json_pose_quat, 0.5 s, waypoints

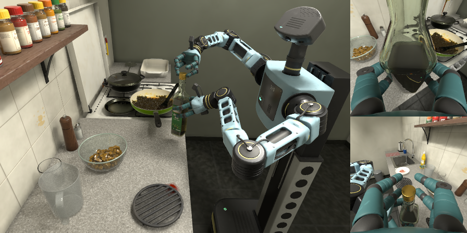R 487 -25 378, 36 90 -24, 93 -37 0, 22, tips 19 -19 131, 19 19 131, -19 21 131, -19 -21 131. L 487 -26 196, 76 -43 -49, -50 -87 -1, 54, tips 19 35 130, 19 -35 131, -19 -35 131, -19 35 131. Camera 546 878 713, -3 -85 -53, -100 1 4
{"right": {"position": [0.487, -0.025, 0.378], "rotation": [0.347, -0.653, -0.441, -0.509], "gripper": 0.022, "thumb": [0.019, -0.019, 0.131], "index": [0.019, 0.019, 0.131], "middle": [-0.019, 0.021, 0.131], "ring": [-0.019, -0.021, 0.131]}, "left": {"position": [0.487, -0.026, 0.196], "rotation": [0.127, 0.834, -0.224, 0.488], "gripper": 0.054, "thumb": [0.019, 0.035, 0.130], "index": [0.019, -0.035, 0.131], "middle": [-0.019, -0.035, 0.131], "ring": [-0.019, 0.035, 0.131]}}

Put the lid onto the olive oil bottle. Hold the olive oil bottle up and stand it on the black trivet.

{"right": {"position": [0.487, -0.024, 0.371], "rotation": [0.311, -0.690, -0.468, -0.456], "index": [0.019, 0.019, 0.132], "middle": [-0.019, -0.006, 0.120], "ring": [-0.019, 0.005, 0.120]}, "left": {"position": [0.486, -0.025, 0.198], "rotation": [0.125, 0.834, -0.225, 0.488], "gripper": 0.039, "thumb": [0.019, 0.002, 0.120], "index": [0.019, 0.015, 0.106], "middle": [-0.019, 0.015, 0.106], "ring": [-0.019, -0.014, 0.108]}}
